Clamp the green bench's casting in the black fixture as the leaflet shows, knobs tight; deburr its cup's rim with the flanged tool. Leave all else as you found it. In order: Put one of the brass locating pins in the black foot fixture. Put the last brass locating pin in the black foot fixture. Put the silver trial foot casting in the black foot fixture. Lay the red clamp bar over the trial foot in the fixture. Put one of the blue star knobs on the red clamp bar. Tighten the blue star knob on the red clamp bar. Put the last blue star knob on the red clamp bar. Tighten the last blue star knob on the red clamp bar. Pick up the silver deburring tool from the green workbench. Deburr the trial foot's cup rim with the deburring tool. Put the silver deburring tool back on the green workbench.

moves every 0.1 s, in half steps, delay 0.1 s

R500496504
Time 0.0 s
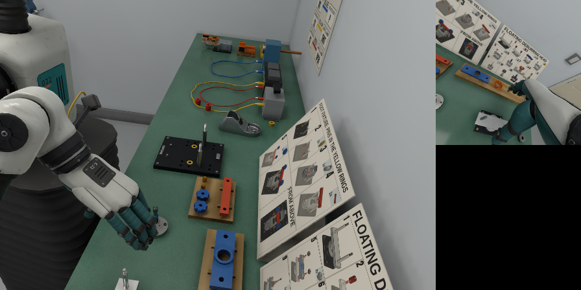C536 R467611341500600500595500470096t515488623i521606624m504606625r487607622l472604602e404617309

R498490504
R498476504e490478498
R498458504e487460500
R498442504e488446503
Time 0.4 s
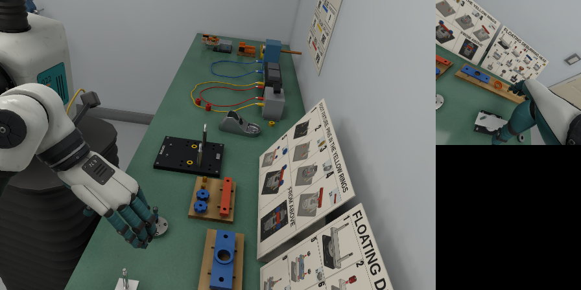C536 R467606341501600501595500470096t515488623i521606624m504606625r487607622l472604602e405614309

R498436504498500499500e494444504
R501440503e492446503
R501444503e492448503
R501448503e488450501
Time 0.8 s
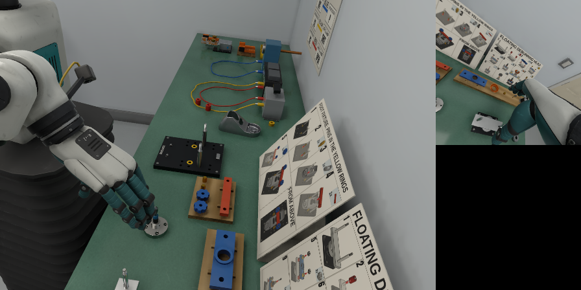C536 R467596341501600500595499470096t515488623i521606624m504606625r487607622l472604602e405604311

R501454503e486452502
R501464503e479458501
R500480504502500501500e480474500
hold
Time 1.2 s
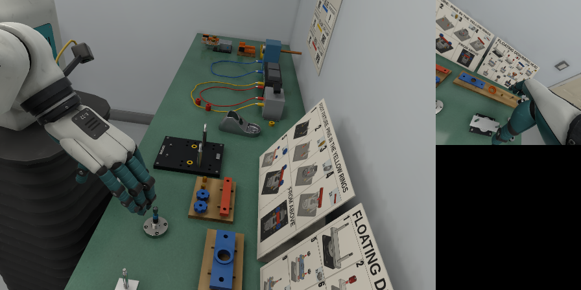C536 R467589341501600500595499470096t515488623i521606624m504606625r487607622l472604602e403597312

hold
hold
hold
hold
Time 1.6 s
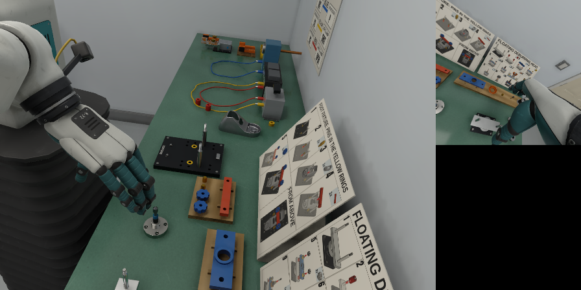C536 R467589341500600501595500470096t515488623i521606624m504606625r487607622l472604602e403597312

B500502501
B498507503
B495516507
B492526512
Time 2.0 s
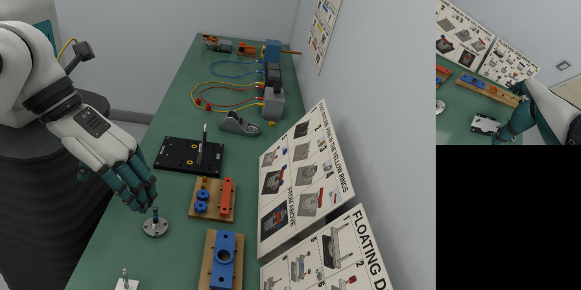C536 R468590346500600501596500472096t515488623i521606624m504606625r487607622l472604602e405597315

B489535516
B487542519
B485548521
B484553523
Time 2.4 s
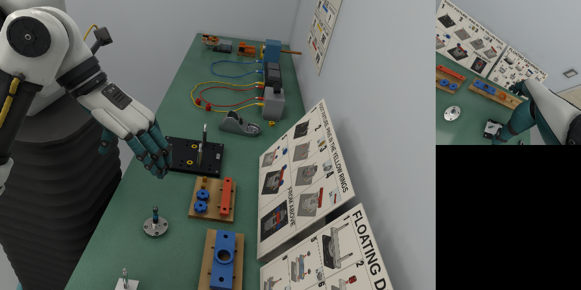C536 R472589367500600501597500476096t515488623i521606624m504606625r487607622l472604602e411597334

B483556525
B482558526
B482558527
B483555525
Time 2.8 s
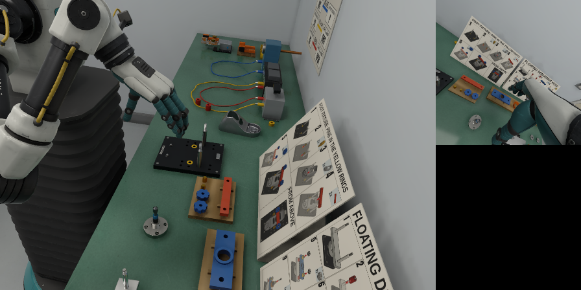C536 R476589398500600501599500484096t515488623i521606624m504606625r487607622l472604602e417597360

B484553524
B485548522
B487543519
B489535516
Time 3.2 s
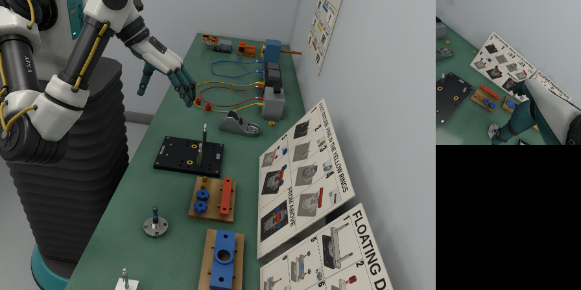C536 R478589424500600501599500490096t515488623i521606624m504606625r487607622l472604602e420596382

R500498500 B492527512
B495517508
B498508504
B499506503
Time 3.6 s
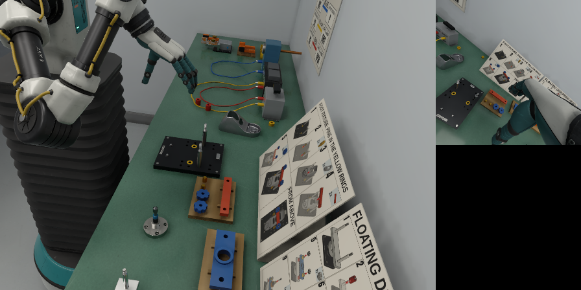C536 R478589435500600501600500493096t515488623i521606624m504606625r487607622l472604602e421596391

R502498496500500500500 B500513505
B499525510
B498536515
B497545520
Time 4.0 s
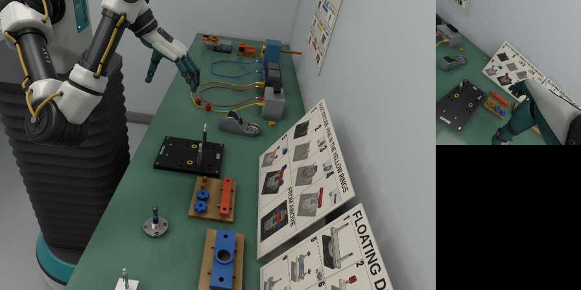C536 R480589445500600501600500495096t515488623i521606624m504606625r487607622l472604602e427598403

B496553523
B495558525
B495562527
B495563528
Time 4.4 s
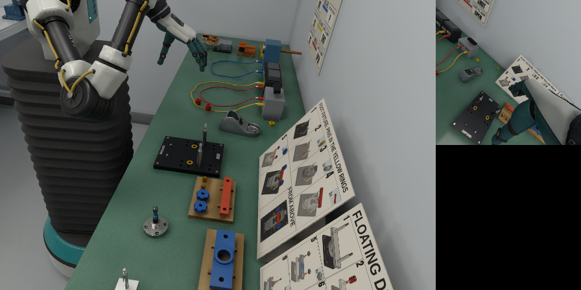C536 R483589477500600501600500502096t515488623i521606624m504606625r487607622l472604602e433597429

B495563528
B495562527
B496559525
B497552523
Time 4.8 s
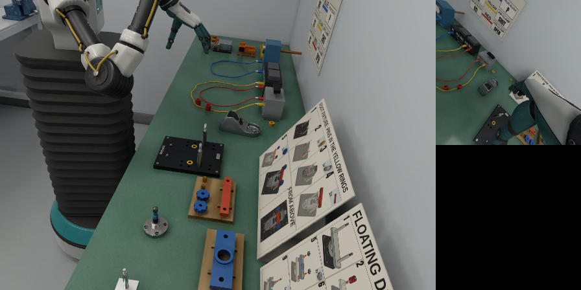C536 R485589514500600500599500511096t515488623i521606624m504606625r487607622l472604602e437597457

B497544520
R499498497 B497535515
B498525510
B499513506
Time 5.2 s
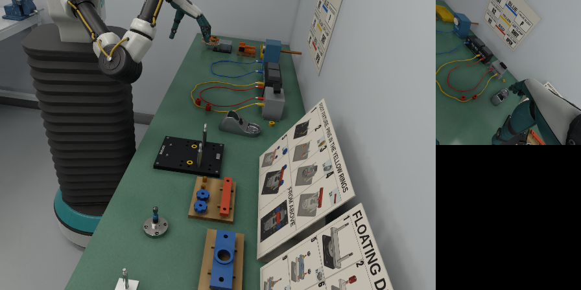C536 R484589531500600500599500515096t515488623i521606624m504606625r487607622l472604602e439596475

hold
hold
hold
hold
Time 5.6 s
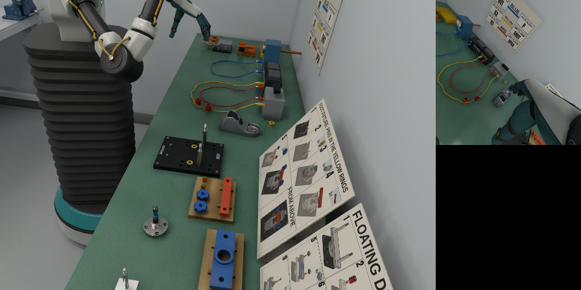C536 R484589530500600501599500515096t515488623i521606624m504606625r487607622l472604602e439596476

hold
hold
hold
hold
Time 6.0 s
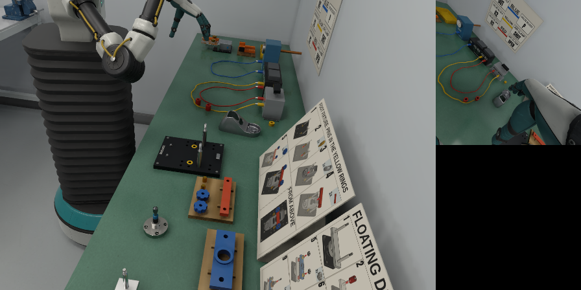C536 R484589532500600501599500515096t515488623i521606624m504606625r487607622l472604602e440597477

hold
Rm500499500
Ri498500500m500485500r500492501l500499501
Ri496500500m500453485r500462496l502480507
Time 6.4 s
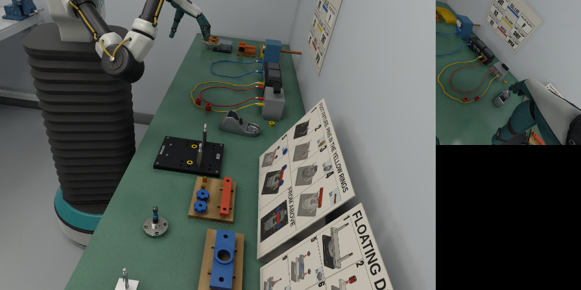C536 R484589531500600501599500515096t515488623i520606624m504597625r487601622l472603603e440597477

Ri495500500m501445465r502437471l505448498
R498496504m502458453r502446450l507437471
Ri498500500m502482464r502473451l505458452
Rr501495473l502486464
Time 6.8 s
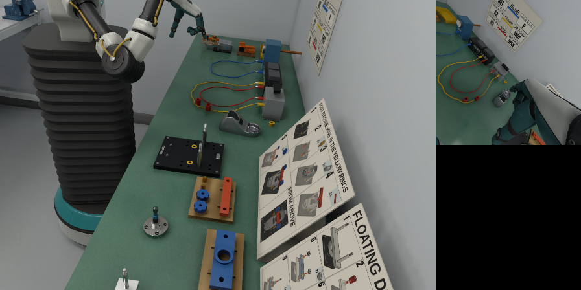C536 R484589531500600501599500515072t515488623i516604624m506544577r489540571l479537570e440597477

Rl500501482
Rr500501497l500501496
R505504509509504504500t500511501i500489501l501501496
R516514514526510510500
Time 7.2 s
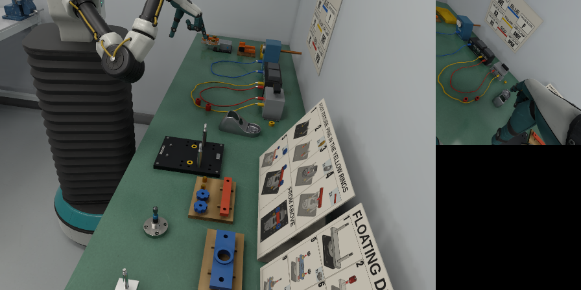C536 R485590532499600504599501514063t515494624i515599625m506543575r490540566l479539560e440597477

R528528520548522520500t500514501i500487501
R541536521570536530500t500512500i500487500
R549536518582548536500t500513500i500487500
R555530510586556538500t500513500i500488500
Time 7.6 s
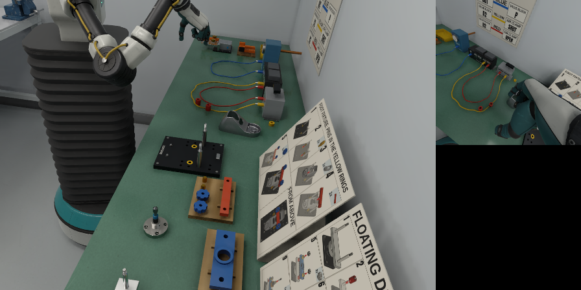C536 R491596537487590543599516497042t515507624i516584625m506543575r490541566l479539560e432599472

R559522501586560538500t500512500i500488500
R561514493586562538500t500510500i500488500
R562506480584564537500t500509500i500495500
R563500470582566536500t500507500i500495500
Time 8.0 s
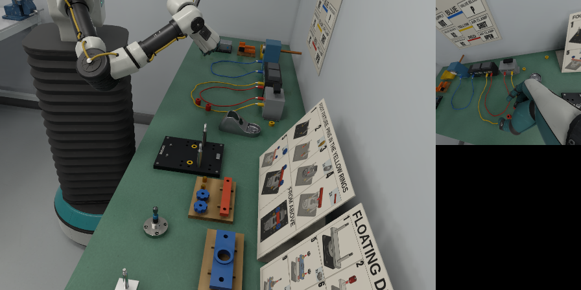C536 R503598537496549587585548477022t515520624i516571625m506543575r490541566l479539560e422599466

R562494461581566534500t500503499i500494499m500500499
R561490454583566534500t501516496i502480495m500500497r500500498l500500498
R558488446583564534500t500506499i500494499m500500499r500500499l500499500
R554488441586562533500t501516496i501487496m500500498r500500498l500500498
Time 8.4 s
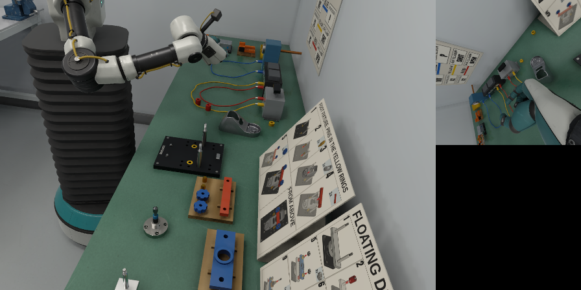C536 R518594526536494593556581483004t516532622i516559623m506543573r490540565l479539559e415598462

R549488437587560532500t499493502i498511503m500500502r500500501l500500501
R542488434589558531500
R537488429592556530500
R529492428593552528500
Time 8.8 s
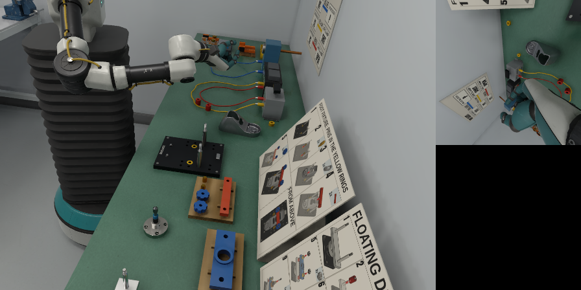C536 R527591513567462563539591513014t515527624i515567625m506543574r490540566l478539559e409599461

R524498430593550528500
R517502431597548528500
R511506434598544526500
R505512436601542525500
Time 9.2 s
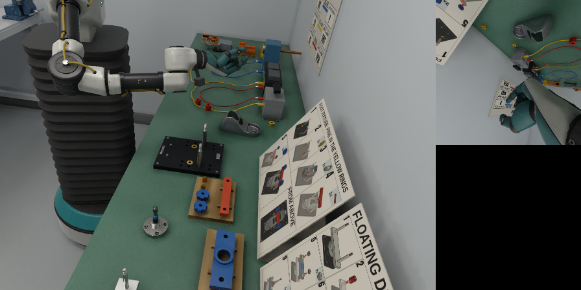C536 R531592497588453510534575556015t515525624i515568626m506543575r490540566l478539559e405602462

R502520439598540521500
R499524445596538521500
R497526454588534519500
R497522468571526513500e495506506
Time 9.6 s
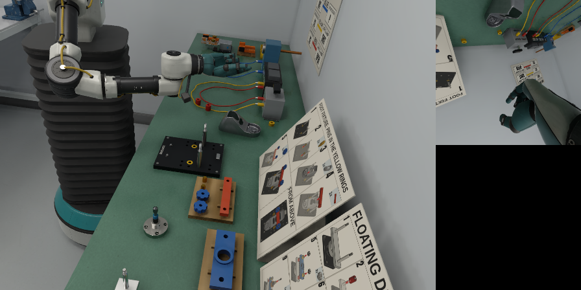C536 R531597483590476463543535583015t515525624i515568626m506543575r490540566l478539559e401606464

R496522476557522511500e496504503
R498518477549518508500
R498520477553520509500
R495530469569526512500
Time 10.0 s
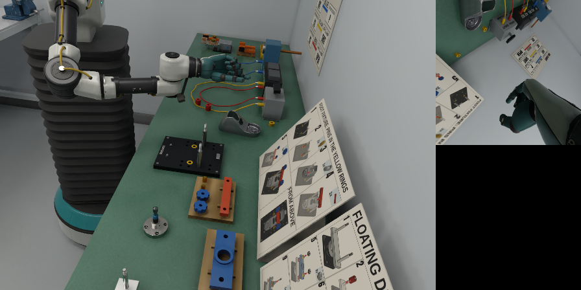C536 R530603477584499446553507584015t515525624i515568626m506543575r490540566l478539559e401606464

R493544464585534516500
R489552457596540516500
R490556456599544515500
R489558453600546513500
